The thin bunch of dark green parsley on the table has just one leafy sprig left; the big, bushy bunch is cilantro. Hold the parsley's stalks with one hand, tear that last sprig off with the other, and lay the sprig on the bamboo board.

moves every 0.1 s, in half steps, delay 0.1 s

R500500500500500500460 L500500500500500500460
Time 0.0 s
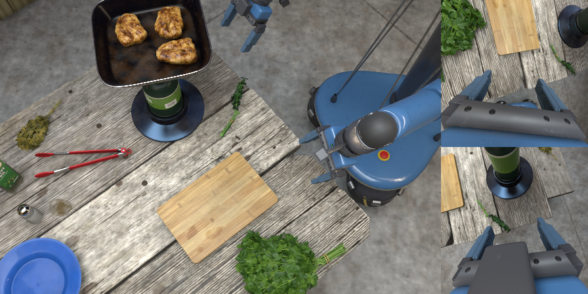C566 R500758446453584472447499585094e592739496 L546763354453588505475481595094e636739394

R500500496500500500460 L499498502497504501460
R500502491503498499460 L500496504494508504460
R499508484505494498500 L498494508488514507500
R498512472506492496460 L497490510481522511460
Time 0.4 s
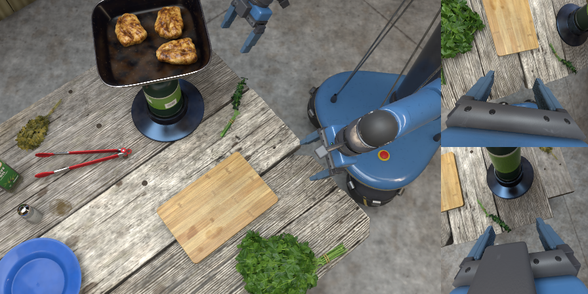C566 R499759444455585473445497583076e591738495 L546763355450587504482485597068e637740395

R497518461509488495460 L497488510479526512472
R496524449512484495472 L496490512479526512500
R495526442514484494500 L496490512479524512500
R496528436514482494500 L496490512477524511500
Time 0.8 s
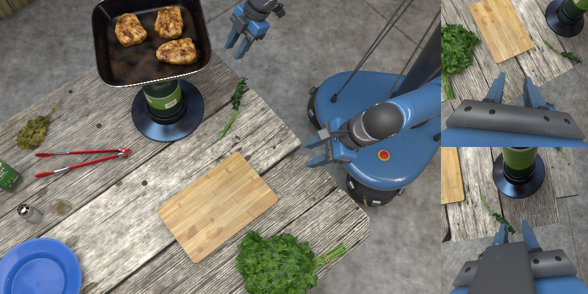C566 R498764433461589476436493577034e585735489 L545760358443582500501501600040e641741399

R497530434512482493500 L496490512477524511500
R496530436513482491500 L496488512477522511500
R496528436513482491500 L496488512478522509500
R497528434512482490500 L496488512476522508500
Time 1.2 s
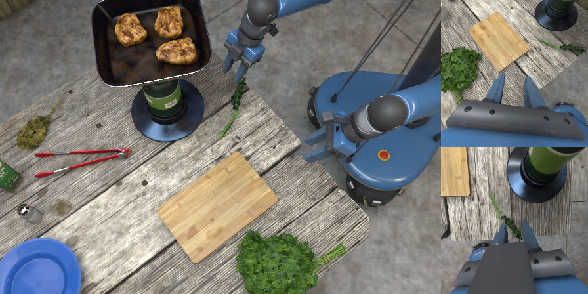C566 R498770419470593481426490566034e577728478 L544758360437577496518520596040e645742401

R496528436512482490500 L496490512473522509500
R496526440511482492500 L497488510473522509500
R497522447508486493500 L499490511476520508500
R499518457505490494500 L498488513473520509500
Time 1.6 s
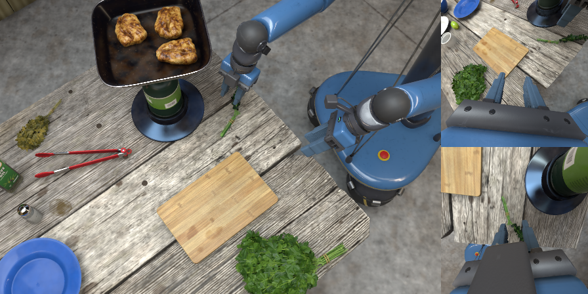C566 R497777405479597485417490555034e569718467 L544756363431572492531539586040e649743404

R499512470504492496500 L496490512476518508500
R500508482502494496500 L498492508482514505500
R500504491 L500494504490508502500
R501500498500500500500
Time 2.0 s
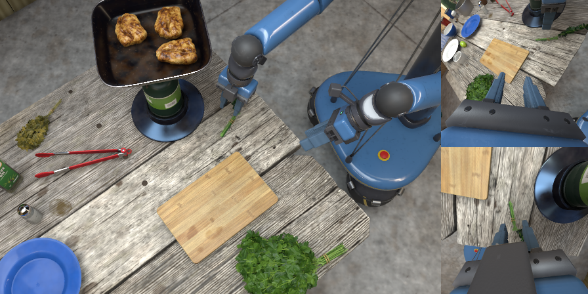C566 R496779400482597486415491552034e565711462 L543754364427568490538552576040e651743406

hold
hold
hold
R500506500 L500506500
R500520500e498516499 L500520500e502518501
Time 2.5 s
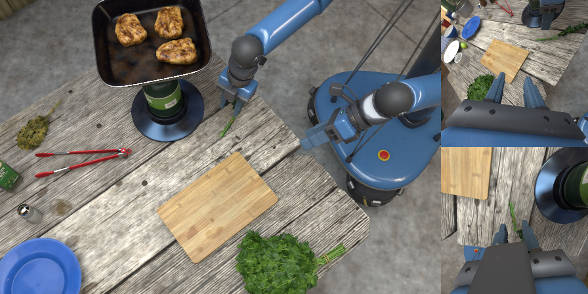C566 R497779400482597487415491552034e566711462 L543754364427568490538552576040e652743406

R500534500e500534500 L500534500e502536501
R500544500e500542500 L500544500e502544501
R498546499e498540499 L500544500499500502500e504542502
R500540500e500540500 L500540500e502542501
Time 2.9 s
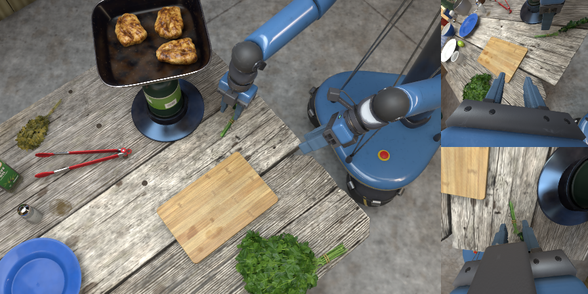C566 R497787400482597487415491552034e565720462 L543762364427568490538552576040e652751406

R500526500e502542501 L500528500e496540498
hold
hold
hold
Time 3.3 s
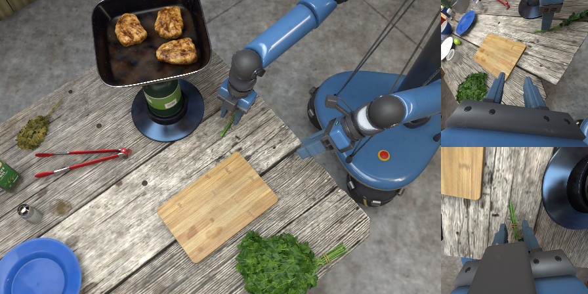C566 R496792400482597487415491552034e566725462 L543767364427567490538553576040e652756406

hold
hold
R500510500
R500520500500500500497
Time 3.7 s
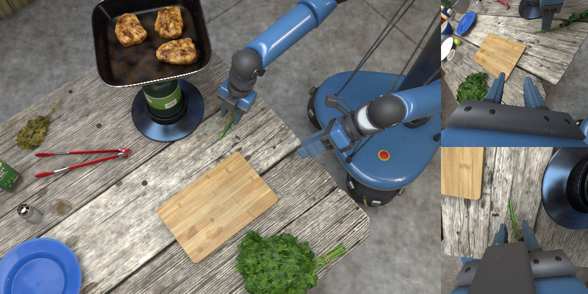C566 R496792400482597487415491552034e565725462 L543767364427567490538553576040e652756406

R499528497500502500500
R497532496
R497528496
R496522498
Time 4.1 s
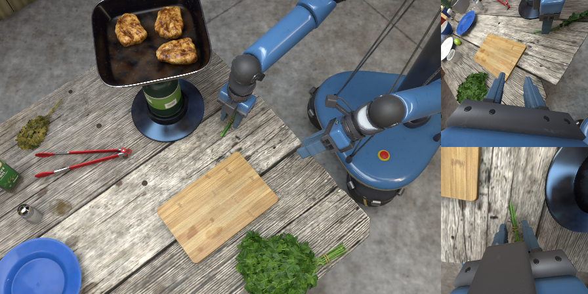C566 R496799400482597487415491552030e563721460 L543767364427567490538553576040e652756406

R498512499500502500497
hold
R500504500500500500497
hold
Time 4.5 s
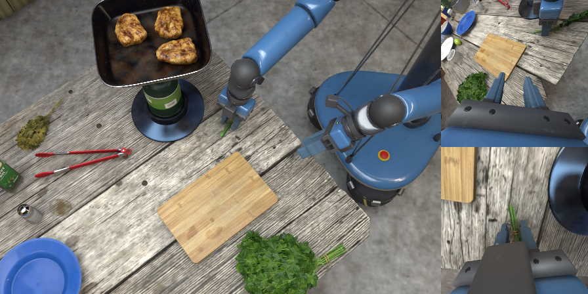C566 R496800400482597487416491553025e562719459 L544767365427567490538553576040e652756406

R499502502500500500497
hold
R500502500500500500497 L500500500
hold
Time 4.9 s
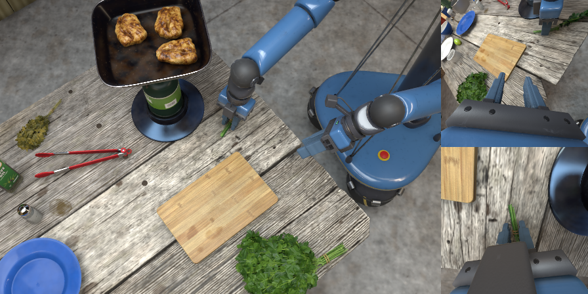C566 R496800400482597487416491553019e562719459 L543767364427567490538553576040e652756406

R500502500500500500497
hold
R500502500500500500497
hold
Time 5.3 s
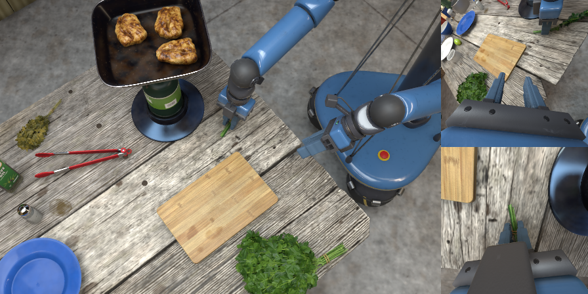C566 R496800400482598487416492553015e562719459 L543767365427567490538553576040e652756406

R499502502500500500497
hold
R499502502500500500497
R500502500500500500497
R500500500500500500497
R500490500
R500476500500502500500
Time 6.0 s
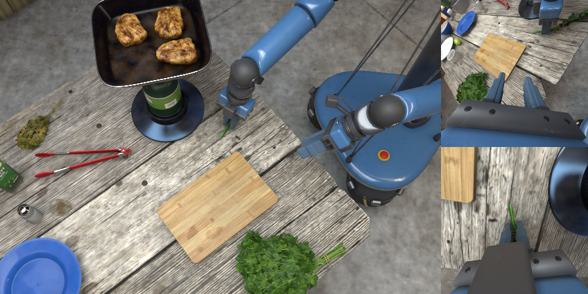C566 R496800400482598487415492553013e563720459 L543767365427567490538553576040e652756406

R504454496498508499500 L500498500
R512442488496518496500
R518454478493534492500 L499496502
R524476469490546488500
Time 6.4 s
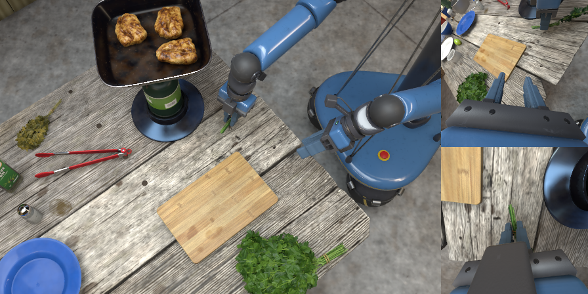C566 R497790398483598486421495562013e565723460 L543767365427567490538553576040e652756406

R528488467488552488500
R528490467488552488500 L500498500
R527488464488552488500 L499496502500502500500
R528488465489552486500 L499496502
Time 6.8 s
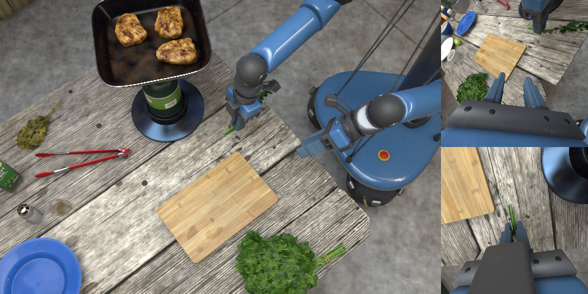C566 R503788390486598484451507587013e567721457 L543766365427567490538553576040e651756406

R528488467489552486500 L499496502
R528490467489552486500 L497494501
R528490467489552486500
R526488466490554484500 L499496502501502498500
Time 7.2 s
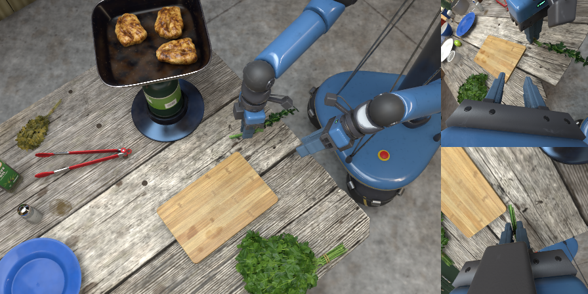C566 R509785383490598481490518598013e568719453 L542766365427567490539553576040e651756406

R526488466490554484500 L499496502
R528490467492552485500 L498496499
R528490467493552483500
R528488467493552483500 L499498502
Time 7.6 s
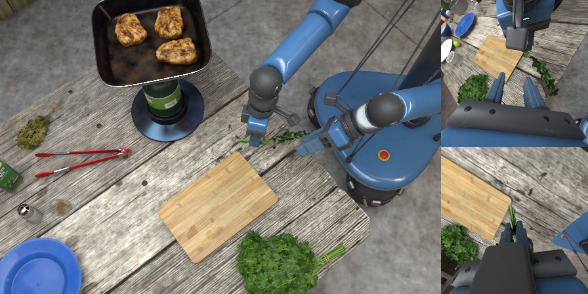C566 R515783375493597478532523592013e569716450 L542765365427568491540552575040e650756405

R526488470492548485500 L499498502
R522490473494544486500
R515492478496532489500 L500498500
R509496487496520494500 L500498500
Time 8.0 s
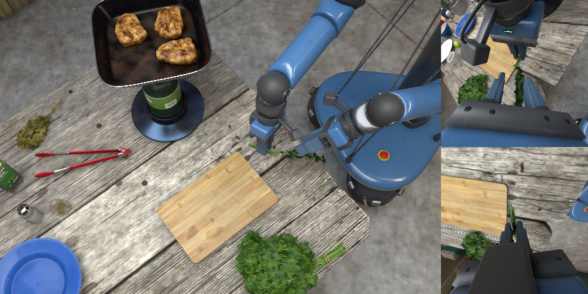C566 R520781369496597475564522574013e570713447 L542765365427568491540552576040e650756405

R504500496
hold
R502498501501500498500
hold
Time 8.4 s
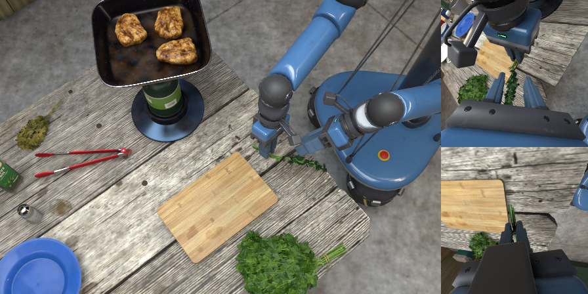C566 R521781368496597474568521570013e570713446 L542765365427568491540552576040e649756405

R500500500500500500500
L500500500
L496506498
L490514497
